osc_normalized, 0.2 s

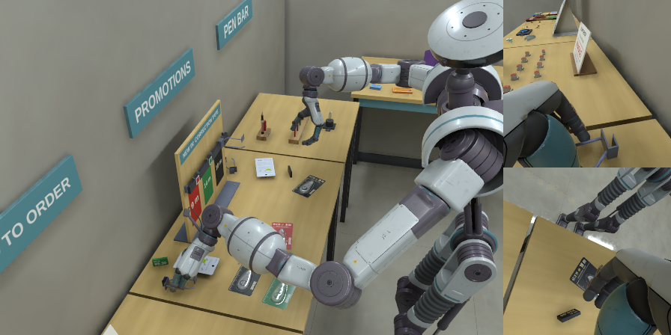R 584 -372 173, 55 12 -82, -77 46 -45, 64, tips 21 16 153, 30 100 155, 6 100 154. L 825 409 29, 46 6 -88, 10 -100 -2, 24, tips 21 -26 153, 23 -86 155, 9 -54 86. Base. Camera 247 1332 1183, 26 -79 -56, -96 -29 -4

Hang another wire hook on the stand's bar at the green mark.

[0.000, 0.000, 0.000, 0.000, 0.000, 0.000, -0.08, 0.000, 0.000, 0.000, 0.000, 0.000, 0.000, 0.000, 0.000, 0.000, -0.021, -0.063, 0.225, -0.086, -0.074, -0.030, 0.85, 0.000, 0.000, 0.000, 0.005, 0.007, 0.002, 0.000, -0.001, -0.012, 0.000, 0.000, 0.000]
